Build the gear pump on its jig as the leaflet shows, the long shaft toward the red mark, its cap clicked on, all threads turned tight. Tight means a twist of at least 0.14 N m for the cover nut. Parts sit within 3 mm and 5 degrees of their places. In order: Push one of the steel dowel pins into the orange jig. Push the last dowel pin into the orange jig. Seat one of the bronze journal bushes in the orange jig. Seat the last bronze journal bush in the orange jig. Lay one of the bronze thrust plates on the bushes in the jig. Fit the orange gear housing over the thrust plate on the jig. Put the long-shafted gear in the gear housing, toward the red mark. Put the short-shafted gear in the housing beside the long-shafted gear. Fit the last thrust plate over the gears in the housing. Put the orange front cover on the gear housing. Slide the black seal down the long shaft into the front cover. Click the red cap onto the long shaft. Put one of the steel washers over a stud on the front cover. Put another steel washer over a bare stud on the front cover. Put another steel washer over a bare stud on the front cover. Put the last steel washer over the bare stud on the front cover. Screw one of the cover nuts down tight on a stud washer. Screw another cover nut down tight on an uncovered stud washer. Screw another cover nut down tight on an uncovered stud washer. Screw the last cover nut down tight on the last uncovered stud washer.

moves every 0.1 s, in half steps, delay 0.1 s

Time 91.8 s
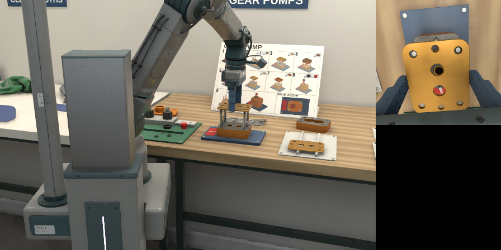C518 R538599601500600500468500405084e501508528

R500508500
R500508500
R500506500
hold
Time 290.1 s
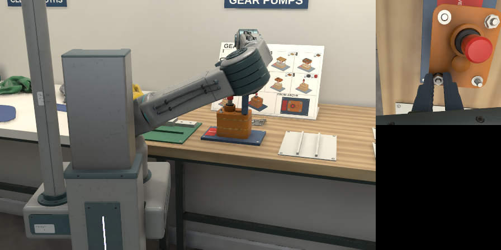C518 R546601591500600500525500597012e534549504

R502500501498624499500
R502500501498626499500e467444509
R502500501498626499500
R502500501498626499500
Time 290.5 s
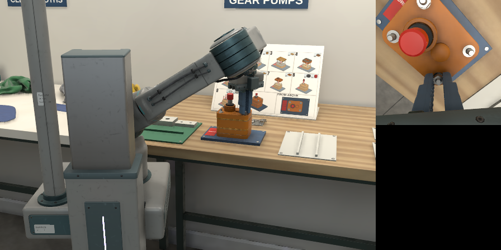C518 R546601591499600500590501543012e528538505

R502500501498624499500e460442519
R502498501499624497500
R502498501499626497500
R502498501499626497500e454446532
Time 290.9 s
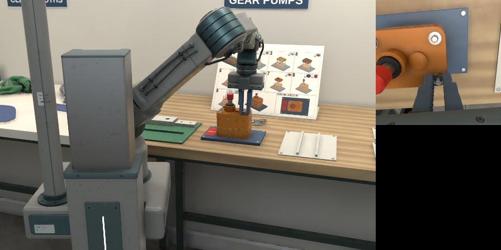C518 R546601591499600500591501459012e520527508

R504498502498626499500
R504498502500624500500
R504498502501624498500
R504498502499624497500
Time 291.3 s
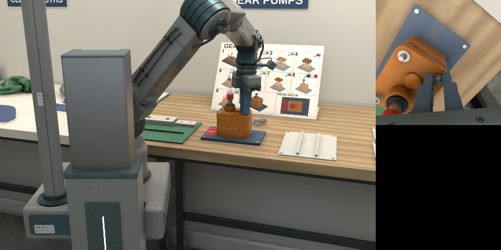C518 R545601591499600500527500404012e511516515

R504498502499626497500
R504498502499626497500
R504498502499626497500
R504498502498624499500
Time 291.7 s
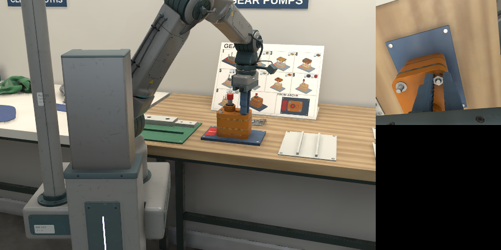C518 R545601591499600500443499418012e501508523

R504498502500624500500
R504498502501624498500
R502496501499626497500
R502496501499626497500
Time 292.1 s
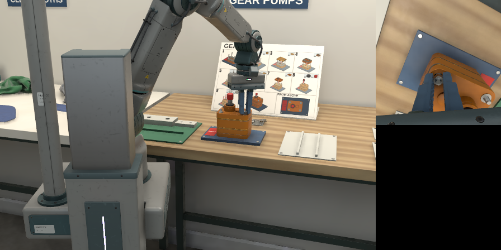C518 R545601591499600500401499490012e495504530

R502496501498618499500
R502496501500576500500
R502496501500532500500
hold
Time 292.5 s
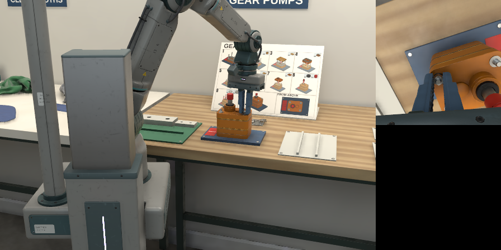C518 R545601591499600500416499554012e491503535

hold
R502496501501450498510
R502496501501400498508e511504485
R500498500500374500500
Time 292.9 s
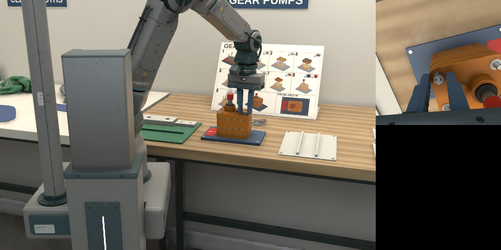C518 R546601591500600500407500537022e491503534

R499502502500374500500
R500502500500374500500
R501500498500374500500
R500500500500376500500
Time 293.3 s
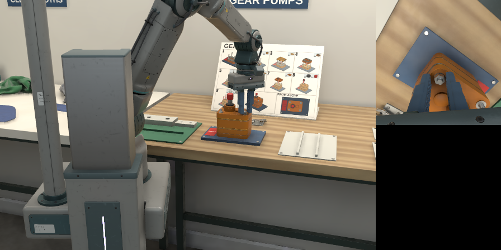C518 R546601591500600500413500451020e496505529

R500500500500376500500
R498502499500376500500
R500502500499374502500
R500502500499374502500
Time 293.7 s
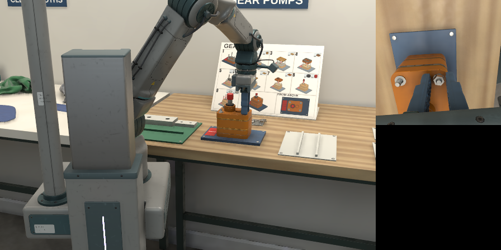C518 R546601591500600500481500402020e503510521

R500500500500376500500
R498500499500376500500
R499500502500376500500
R500502500499376502500
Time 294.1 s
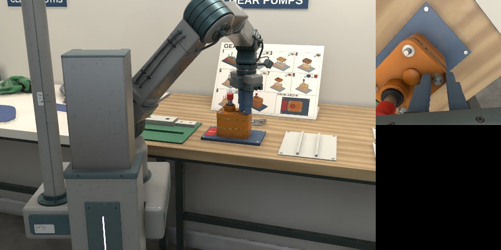C518 R546601591500600500563500422020e512518513

R500500500500376500500
R498500499500374500500
R500500500500374500500e543560478
R500502500499374502500
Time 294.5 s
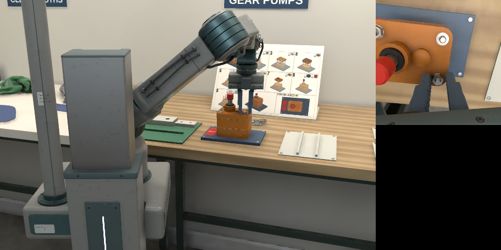C518 R546601591500600500600500498020e521529507

R500500500501376503500
R499500502502376501500e536558490
R500500500500376500500
R500502500500374500500e532558497
